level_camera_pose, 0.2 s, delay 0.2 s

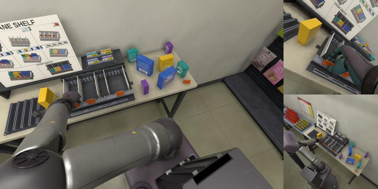R -375 656 329, -6 99 9, -32 -10 94, 17, tips 15 31 124, 23 63 125, 6 62 125, -10 41 65, -22 40 58. Base. Camera 693, 0 86 52, 100 0 0
R406664332494599509468490594017t500500500i500500500m500500500r500500500l500500500 B500500500

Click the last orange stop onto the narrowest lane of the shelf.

R407659333494599509469490595017m500501500r500500501l501499502
